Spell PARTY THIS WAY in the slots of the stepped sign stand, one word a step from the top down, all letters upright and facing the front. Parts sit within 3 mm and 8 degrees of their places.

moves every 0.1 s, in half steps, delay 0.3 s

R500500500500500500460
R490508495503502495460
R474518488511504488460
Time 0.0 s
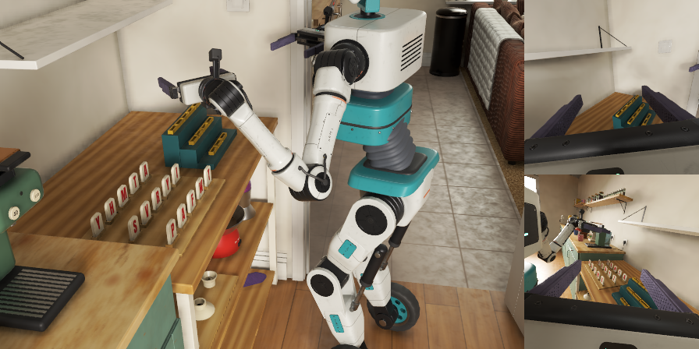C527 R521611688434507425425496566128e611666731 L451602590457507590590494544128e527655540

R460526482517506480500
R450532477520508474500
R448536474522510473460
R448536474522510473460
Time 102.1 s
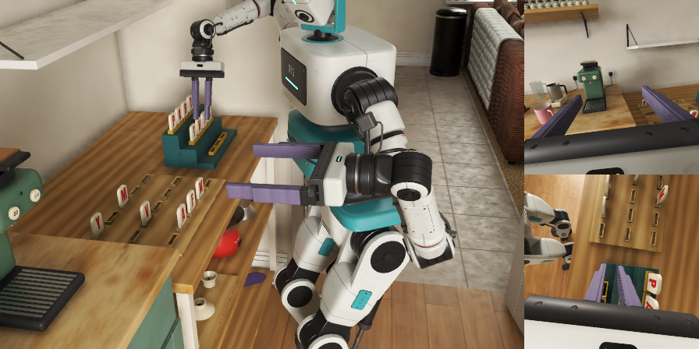C527 R451653642493594467402500520024e514577713 L491602453405507530529494595128e579655474

R498504470e457640482
R498506470500502500500
R499506466503500500500
R502512445
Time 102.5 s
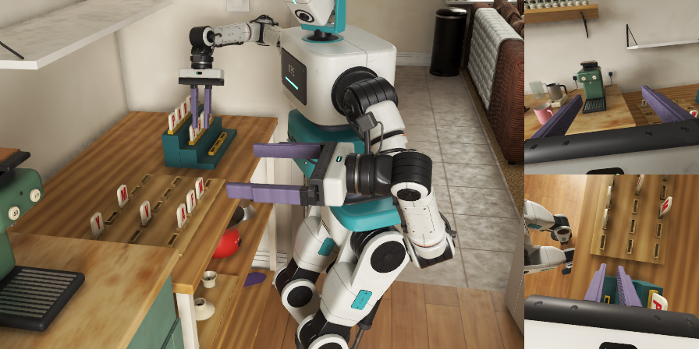C527 R452655632494594467402501520024e503601713 L491602453405507530529494595128e579655474

R501516416503500500500
R501520401
R501522398
R502528402502500499500e434530419
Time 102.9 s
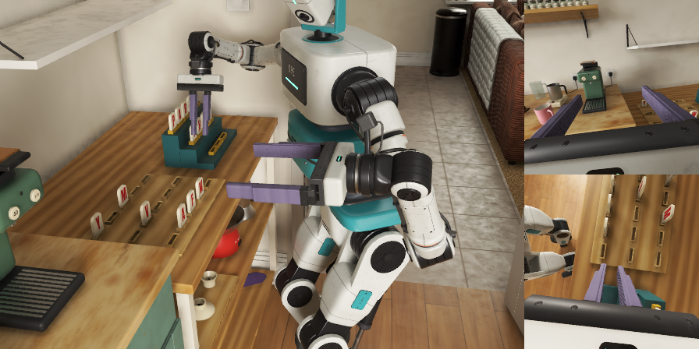C527 R451657622493594468402500521024e492620706 L491602453405507530529494595128e579655473

R502536405e445522423
R501544422500500500500
R502548445
R502540469
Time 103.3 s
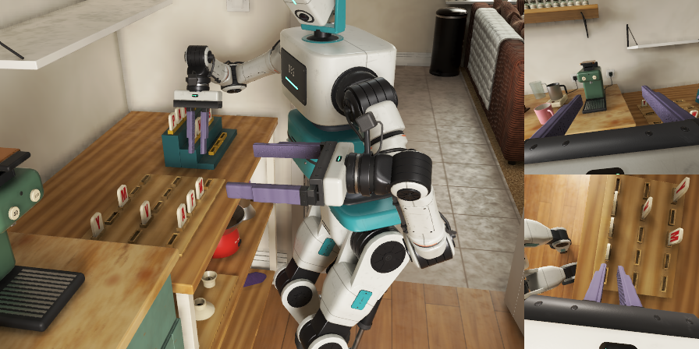C527 R452662600494595470402500521024e475633686 L491602453405507530529494595128e579655473

R501526489
R499512498
R500504500
hold
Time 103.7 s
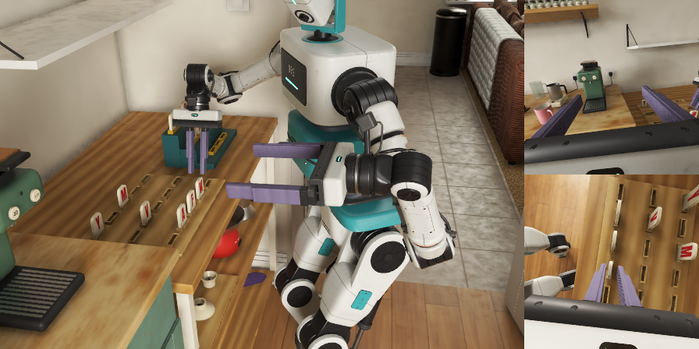C527 R452671589494595470402500521024e471638676 L491602453405507530529494595128e579655473

hold
R501512502
R501524502498498501500
R501532502
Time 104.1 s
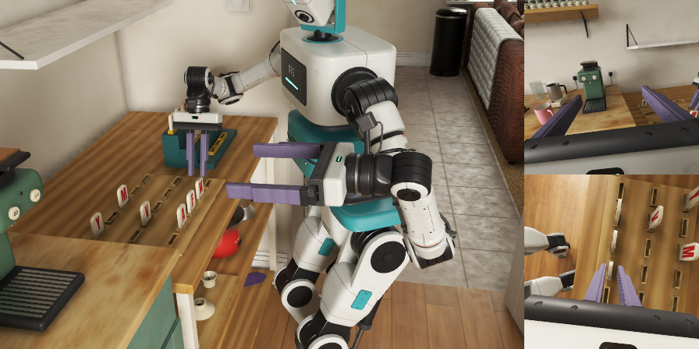C527 R452672589494595470402500521024e471639676 L491602453405507530529494595128e579655473

R502534499
R502532499
R500526500
R498514501
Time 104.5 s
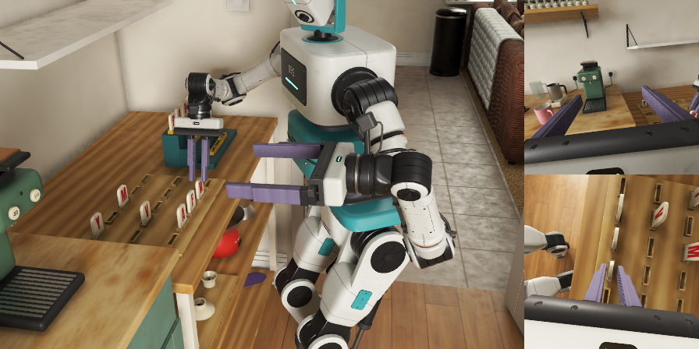C527 R452678589494595469402500520024e474640678 L491602453405507530529494595128e579655473

R500504500
hold
R501500502500500500476
hold
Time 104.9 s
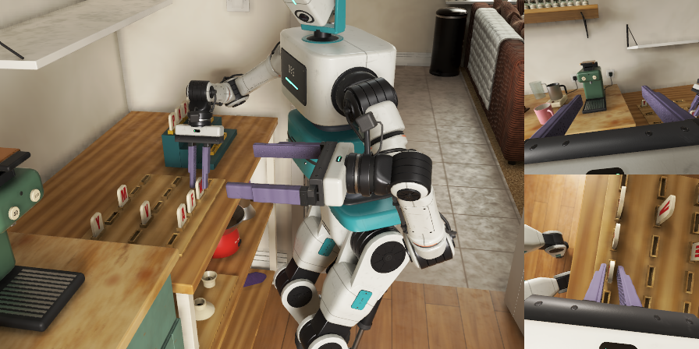C527 R452682589493595469402500520024e475642679 L491602453405507530529494595128e579655473

R500500500
hold
hold
hold
hold
